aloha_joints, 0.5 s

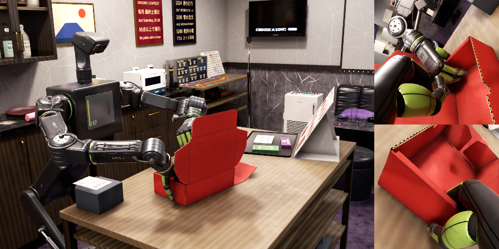R joints 74 35 -72 62 106 -72 -61, 577 -172 22, -1 -1 -100, 14 99 -1, 3, tips 17 42 122, 22 61 125, 4 59 124, -12 57 121, -28 59 109. L joints 72 28 -64 89 89 -51 -47, 557 -23 131, 40 -26 -88, 6 96 -26, 0, tips 34 -65 102, 20 -42 64, 5 -40 64, -10 -38 59, -22 -38 55. Torso joints 347. Base. Camera 1269 -1194 592, -51 82 -25, 85 52 -3
[1.265, 0.482, -1.123, 1.549, 1.561, -0.898, -0.829, 0.00, 0.034, -0.065, 0.102, 0.020, -0.042, 0.064, 0.005, -0.040, 0.064, -0.010, -0.038, 0.059, -0.022, -0.038, 0.055, 1.296, 0.604, -1.259, 1.088, 1.848, -1.264, -1.069, 0.03, 0.017, 0.042, 0.122, 0.022, 0.061, 0.125, 0.004, 0.059, 0.124, -0.012, 0.057, 0.121, -0.028, 0.059, 0.109, 0.347, 0.000, 0.000, 0.000]

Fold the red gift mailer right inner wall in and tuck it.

[1.253, 0.682, -1.122, 1.742, 1.341, -0.897, -0.334, 0.00, 0.034, -0.066, 0.102, 0.020, -0.042, 0.064, 0.005, -0.040, 0.064, -0.010, -0.038, 0.059, -0.022, -0.038, 0.055, 1.302, 0.574, -1.257, 1.048, 1.852, -1.291, -1.112, 0.00, 0.020, 0.068, 0.107, 0.020, 0.042, 0.117, 0.004, 0.051, 0.120, -0.012, 0.053, 0.120, -0.028, 0.059, 0.109, 0.347, 0.000, 0.000, 0.000]
